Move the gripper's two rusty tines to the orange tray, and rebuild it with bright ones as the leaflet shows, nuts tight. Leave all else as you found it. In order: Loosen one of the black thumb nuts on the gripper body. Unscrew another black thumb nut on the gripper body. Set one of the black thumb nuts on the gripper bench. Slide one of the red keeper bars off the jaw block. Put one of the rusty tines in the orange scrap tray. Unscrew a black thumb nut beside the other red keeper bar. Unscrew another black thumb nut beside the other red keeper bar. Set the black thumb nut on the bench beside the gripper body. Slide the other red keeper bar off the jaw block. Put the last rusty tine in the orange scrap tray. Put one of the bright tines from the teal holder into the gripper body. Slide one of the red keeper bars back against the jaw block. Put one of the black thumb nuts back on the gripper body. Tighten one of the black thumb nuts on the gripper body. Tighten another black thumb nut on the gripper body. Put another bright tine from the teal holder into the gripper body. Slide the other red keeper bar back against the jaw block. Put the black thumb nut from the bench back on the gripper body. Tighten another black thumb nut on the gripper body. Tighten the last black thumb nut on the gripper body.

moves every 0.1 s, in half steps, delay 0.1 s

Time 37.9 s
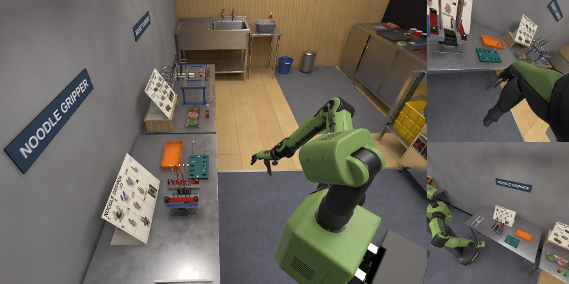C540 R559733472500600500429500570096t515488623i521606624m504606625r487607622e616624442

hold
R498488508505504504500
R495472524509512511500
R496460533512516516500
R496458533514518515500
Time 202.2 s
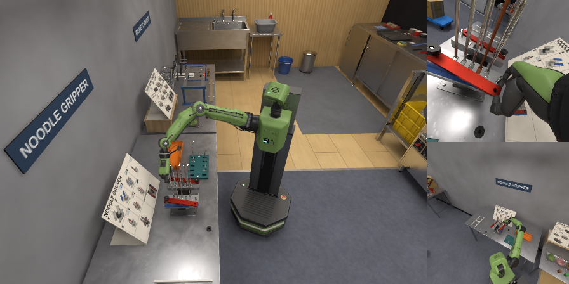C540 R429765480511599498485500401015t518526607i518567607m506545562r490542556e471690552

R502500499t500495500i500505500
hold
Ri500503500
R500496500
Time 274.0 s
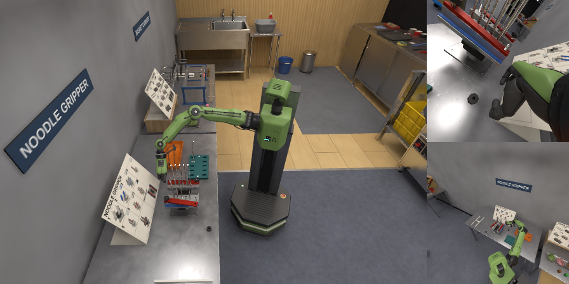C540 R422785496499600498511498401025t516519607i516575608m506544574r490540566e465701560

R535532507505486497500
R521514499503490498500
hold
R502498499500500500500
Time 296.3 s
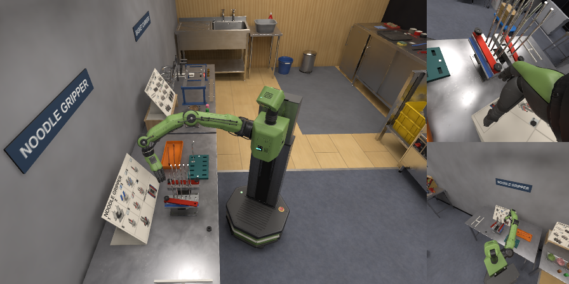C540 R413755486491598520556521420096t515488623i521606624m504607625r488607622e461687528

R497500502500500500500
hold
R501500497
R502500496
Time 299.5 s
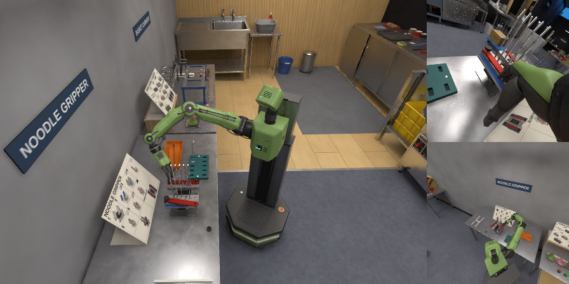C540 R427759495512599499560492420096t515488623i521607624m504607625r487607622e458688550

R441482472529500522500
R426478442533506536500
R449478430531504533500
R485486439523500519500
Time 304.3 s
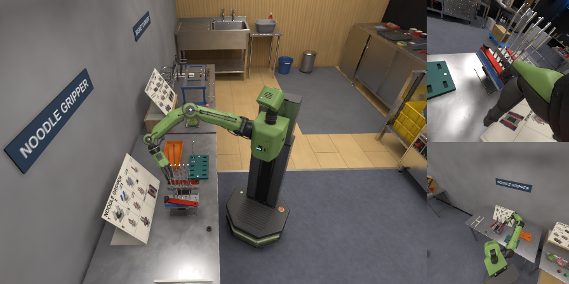C540 R427759493511599500559493419096t515488623i522606624m504606625r486600623e459687547

R508502518496494493500m500501500r503509498
R475492517511494503500r502510498
R461488493519498512500r500502499
R471490466517504518500r499499500
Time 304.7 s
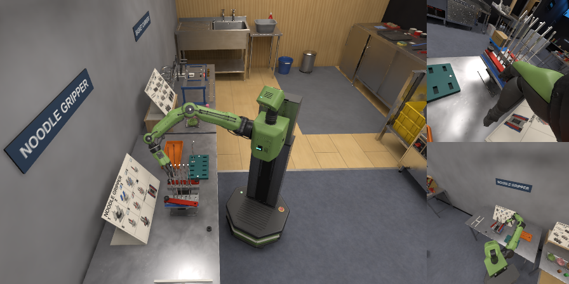C540 R423758493507600507561501421096t515488623i522606624m504607625r488608621e459688544

R502498471504504507500
R530506496489500493500r500499500
R543514514482498485500
R537512515485496486500m500505499
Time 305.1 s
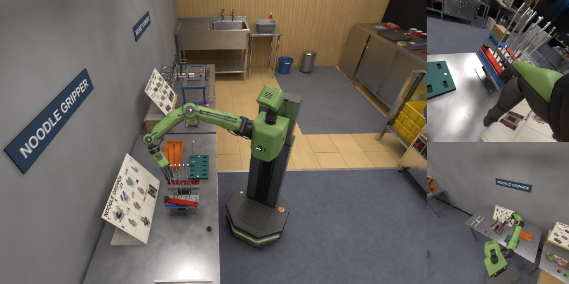C540 R426759492510600501559495419096t515488623i522606624m504605626r486599623e459687547

R487496501505498504500r503509498
R438480486525500522500m500500499r502511498
R422476467532502530500m500499500
R439484460525504527500r499500500
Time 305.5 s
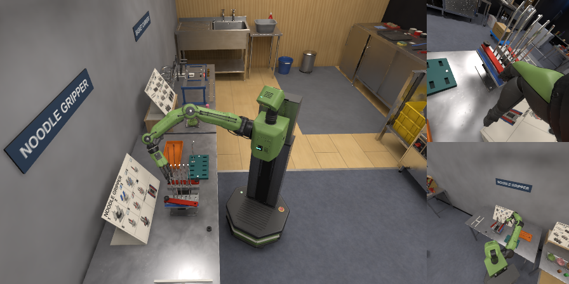C540 R416756489498599515558513420096t515488623i522606624m504606625r488610621e459687537

R463490469516504519500
R481494483507502512500r499497500
R493498492
hold
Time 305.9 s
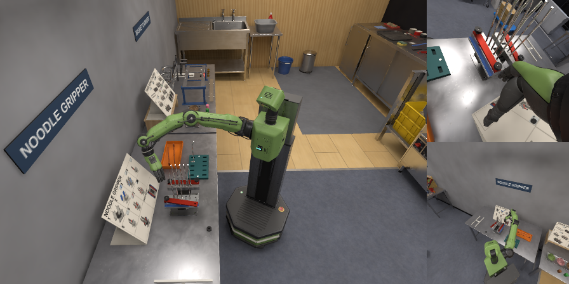C540 R412755486491598520556521420096t515488623i522606624m504606625r488607621e460688528

R499500498
hold
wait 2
R534508517489498486500
R564516534479496473500
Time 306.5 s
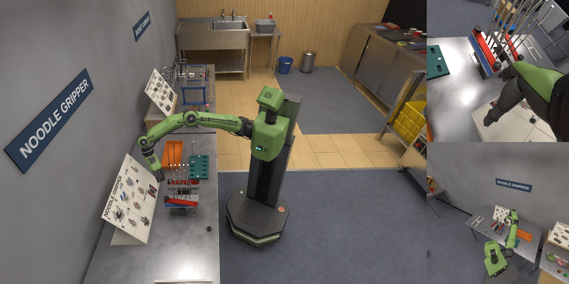C540 R414756487494598517557518420096t515488623i522606624m504606625r487607621e460687531

R571516537476496472500
R557514526478496478500
R549514515480498482500m501503500
R541514515485496483500r503503500
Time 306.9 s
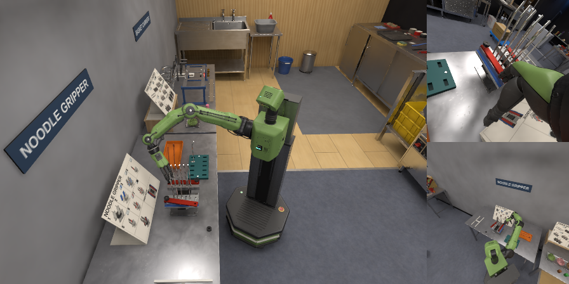C540 R425759492508600502559497419096t515488623i522606624m504605625r485601622e459687547

R508502521499494494500r503509499
R474492518512494505500r503510498
R461488488520498514500r501502499
R471488464517502518500r499499500
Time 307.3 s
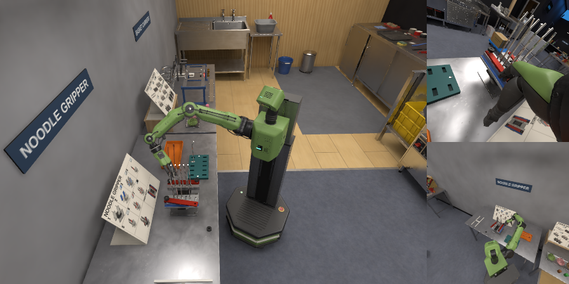C540 R425759495510599503561496421096t515488623i522606624m504606626r489609622e459688544

R503496473504504507500
R530506499489502493500
R540514513482500485500m498505499
R533510513486498488500r501507498
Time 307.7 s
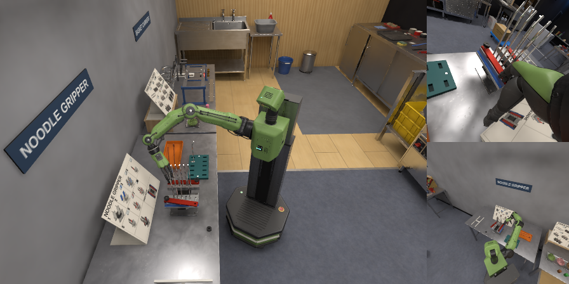C540 R426759492510600501559495420096t515488623i522606624m504606626r486600624e459687547

R487496501505498504500r502509497
R436480487525500522500r502511496
R421478468532504530500r499508497
R439484460525504527500r499501500
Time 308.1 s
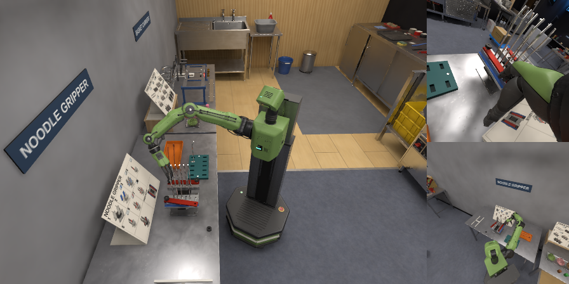C540 R419757492502599510559507420096t515488623i522606624m503607625r488609620e459687537

R463490469516502519500r499497501
R482492481507502512500
R492498491r500498501
hold
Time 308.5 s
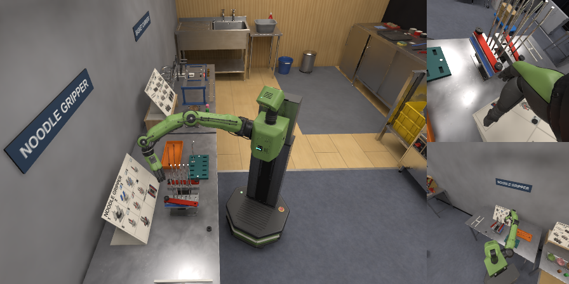C540 R412755486491598520556521420096t515488623i522606624m503607625r487607621e460688528

hold
hold
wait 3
R498498501
hold
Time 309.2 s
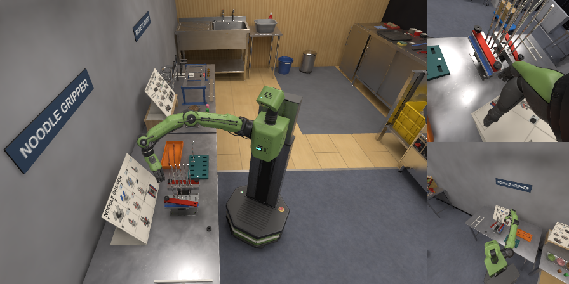C540 R412755487491598520556521420096t515488623i522606624m503607625r488607622e460688528

hold
hold
R497502534485502495500
R493506567468506489500
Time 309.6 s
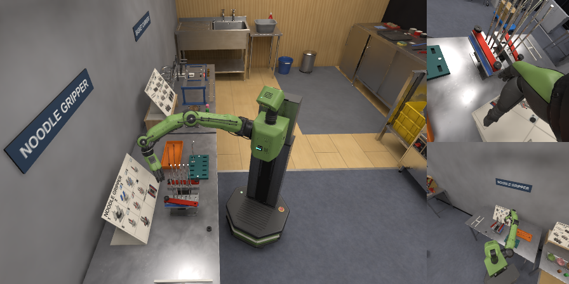C540 R412755488492598517556518419096t515488623i522606624m503607625r488607622e460688531

R492510584455510487500
R496514575455510487500
R501512548466508490500
R504510526478506494500
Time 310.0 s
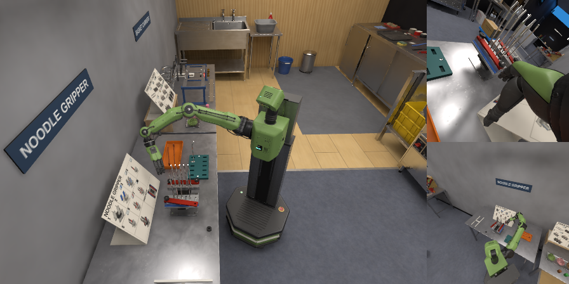C540 R411758502500599488550489414096t515488623i522606624m503607625r488607622e457693556

R502504511489502497500
hold
R500500500500500500500
hold
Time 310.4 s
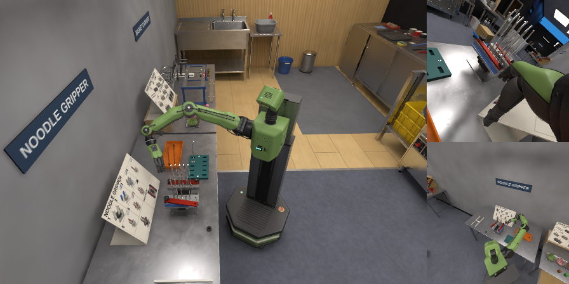C540 R411758503501598483549484414096t515488623i522606624m503607625r488607622e457695559

hold
R500494500
R500486500e500486500
R500474500e500474500
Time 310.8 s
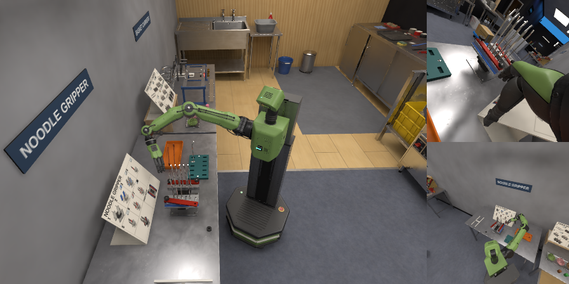C540 R411756503501599483549484414096t515488623i522606624m503607625r488607622e457694559

R502466499e500464500
R503458501e500460500
R500450500e500454500
R500444500e500452500
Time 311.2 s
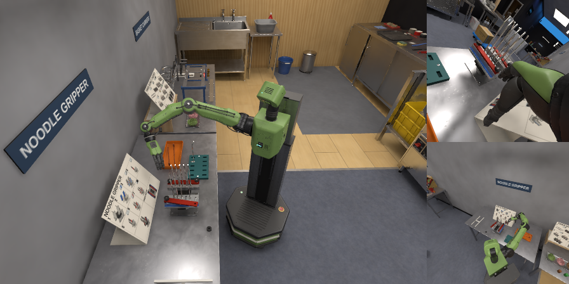C540 R411749503501598483549484414096t515488623i522606624m503607625r488607622e457685559

R502446499e500452500
R503450501e500452500
R503454501e500454500
R500452500e500452500
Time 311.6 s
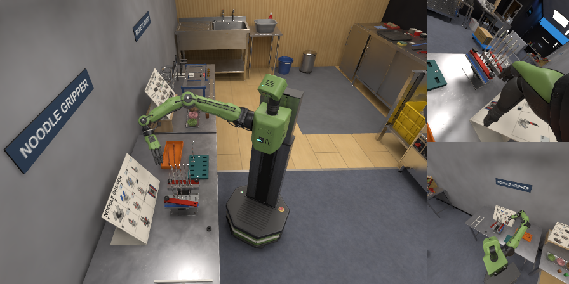C540 R411738503502598483549484414096t515488623i522606624m503607625r488607622e457675559

R500450500e500452500
R500450500e500452500
R503452501e500454500
R503452501e500454500
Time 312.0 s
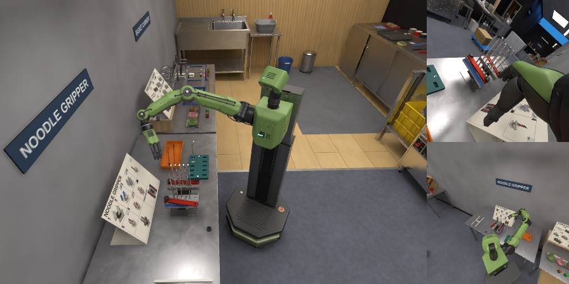C540 R411728503501598483549484414096t515488623i522606624m503607625r488607622e457665559

R502452499e500454500
R500452500e500454500
R500454500e500454500
R503452501e500454500
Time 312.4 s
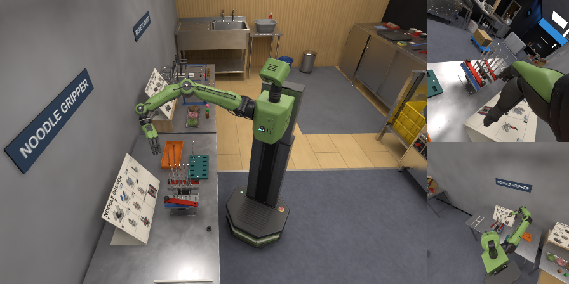C540 R411718503501598483549484414096t515488623i522606624m503607625r488607622e457655559

R503454501e500454500
R502450499e500452500
R500452500e500454500
R500452500e500454500
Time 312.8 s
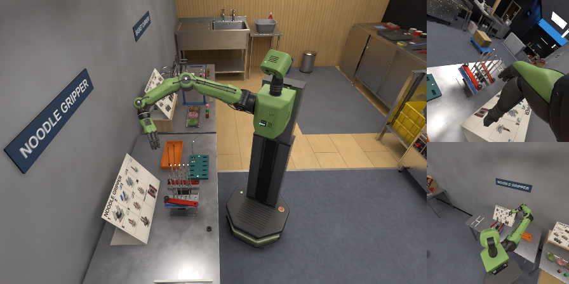C540 R411707503501598483549484414096t515488623i522606624m503607625r488607622e457645559

R500454500e500454500
R502454499e500454500
R503460501e500456500
R503468501e498462501
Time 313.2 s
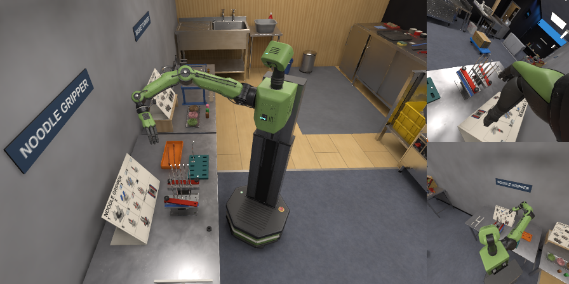C540 R411699503501598483549484414096t515488623i522606624m503607625r488607622e457636559

R500480500e498474501
R500490500
hold
hold
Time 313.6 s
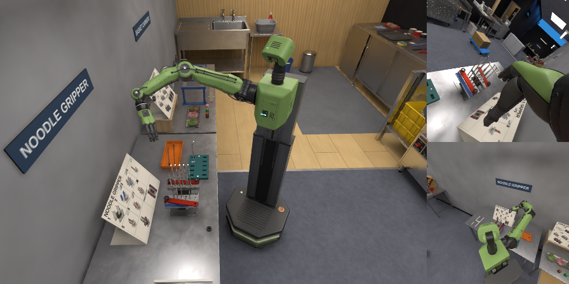C540 R411697503501599483549484414096t515488623i522606624m503607625r488607622e457633559

hold
hold
R512530493493506500500
R524564486487510498500
R537592480480516498500
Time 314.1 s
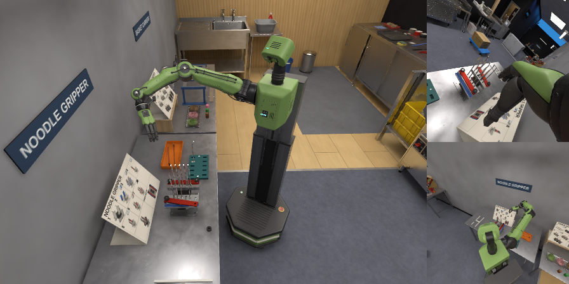C540 R413701502501598480547482414096t515488623i522606624m503607625r488607622e457636563

R545602478477520497500
R557608475476526495500
R564606474477528497500
R568602474480532498500
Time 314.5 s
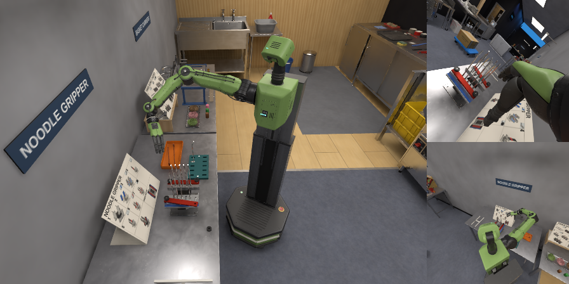C540 R424724496499593464531466411096t515488623i522606624m503607625r488607622e459650576

R572596476484536496500
R572588480488538495500
R572580485493538497500
R574572491498538497500
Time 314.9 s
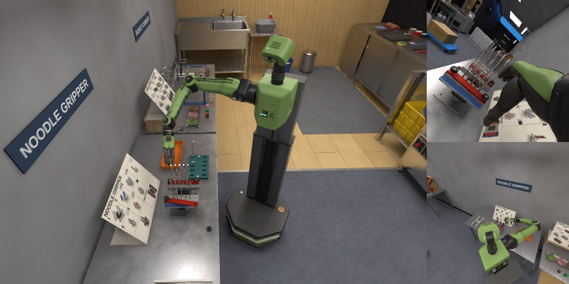C540 R436741492492590457509458410096t515488623i522606624m503607625r488607622e465670588

R575566497501540495500
R572558504505540492500
R571548509508540490500
R574540514510540489500
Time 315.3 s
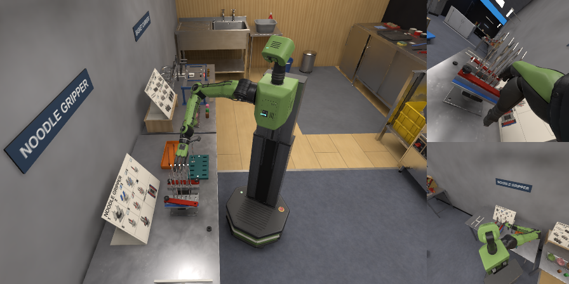C540 R453755492484592463478460411096t515488623i522606624m503607625r488607622e477688596

R575534516512540488500
R576526518512540486500
R576518515511540484500
R575508509508536482500
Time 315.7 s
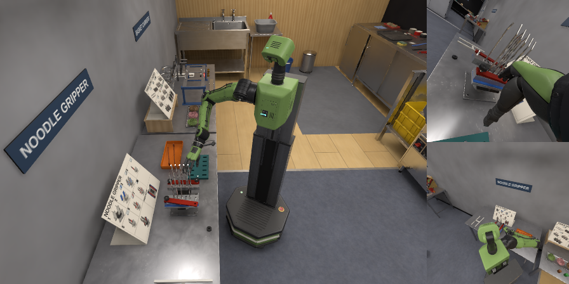C540 R466760495484595474453469417096t515488623i522606624m503607625r488607622e495706600

R567500502505530481500
R550496498502522485500
R535496496500516488500
R518498499
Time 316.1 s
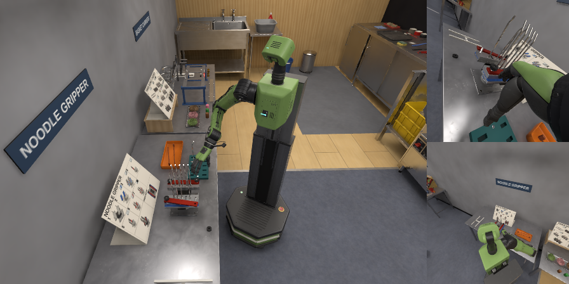C540 R479760495490597479435478427096t515488623i522606624m503607625r488607622e509718597

R505500501501502497500
R501500502
hold
hold
R486502485498500504500
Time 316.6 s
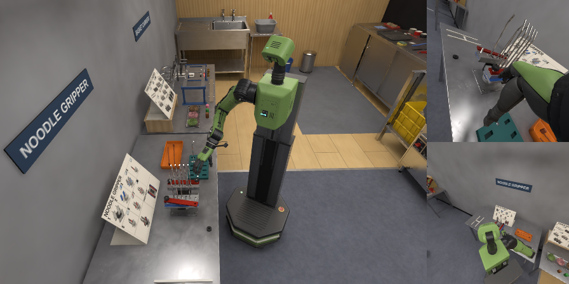C540 R480760495492598479433479429096t515488623i522606624m503607625r488607622e510718597

R478506467497500507500
R505504446
R542498433502500496500
R567490428508500490500i501500500
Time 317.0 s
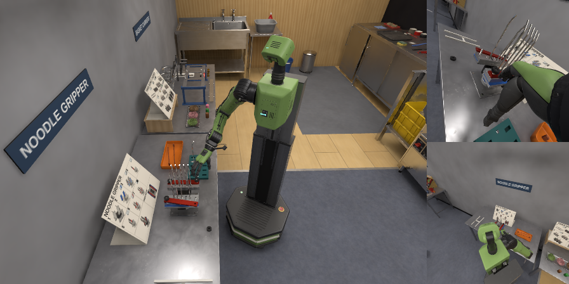C540 R480761488490597479433478429096t515488623i518601625m503607625r488607622e520729586

R570486433511496487500i503509498m501500500
R554494466505492492500i501505498
R526508508498494501500i500501500m503506499r503506498
R483512554495498508500m501501500r502506498
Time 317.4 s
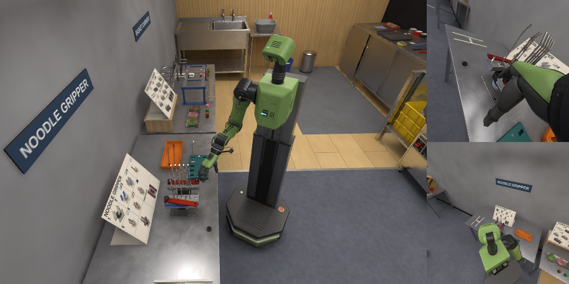C540 R490760481495598482433484428096t515488623i521604625m504607625r487606622e531735576

R446508578493502509500r501501500
R434504558493502509500m499499500
R442506516494500506500r500499500
R484504472
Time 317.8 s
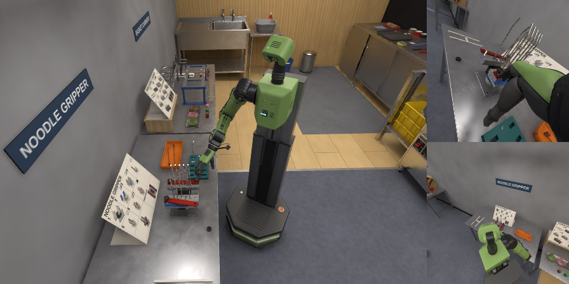C540 R479761492490597478433477429096t515488623i521606624m504606625r488607622e513722593

R532498444503500498500
R564490432509500492500i501500500
R573484427512496488500i506508498
R556492457507492491500m504507499
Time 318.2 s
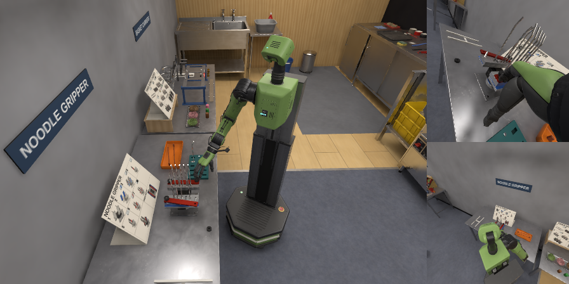C540 R487759483495598482431483430096t515488623i521605624m501600626r484602622e528735576

R532506499500492500500i501501500m504508499r503505499
R491512547495496508500m501502500r502508499
R451508578493502509500m501500500r500502500
R433504563493502509500i499500500
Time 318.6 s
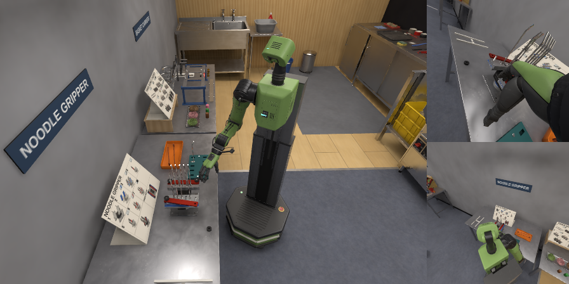C540 R487760486493598481433481428096t515488623i522606624m504607625r488608622e523729587

R439504522494500506500r500499500
R480504477498502504500r500499500
R528498446503502498500
R562492433509500492500
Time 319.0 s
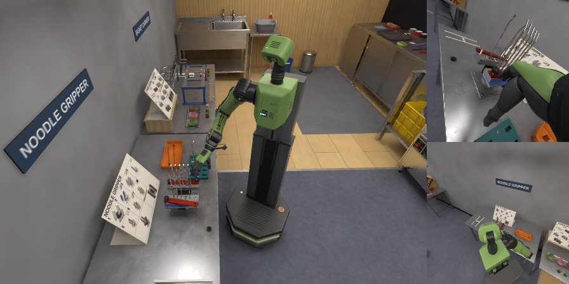C540 R480762488491597479432478430096t515488623i515601625m504607625r488607622e518728587

R573486427512496488500i504506499
R559492454507492491500i504508498
R535504496499492498500i502502500m503509499r503503499
R495510543494496506500i501500500m500502500r502507498
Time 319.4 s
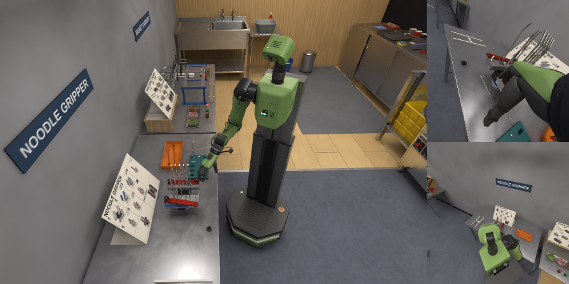C540 R490760480496598482432484428096t515488623i521607624m504607625r487605622e531735575

R454510576493500509500m500499500r501502499
R434506565495502508500m500499500
R437506528495500508500m500499500
R473504481498500504500
